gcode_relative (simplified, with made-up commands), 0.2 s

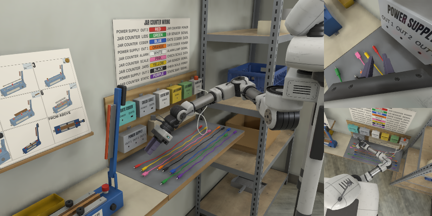R 774 120 67, 43 56 -71, 79 -61 -1, 26. Base. Camera 174 1096 654, 45 -83 -32, -88 -47 -1

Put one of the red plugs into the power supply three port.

G91 G1 X5.3 Y11.4 Z-13.4 A0.3 B-0.3 C1.8 S25.7
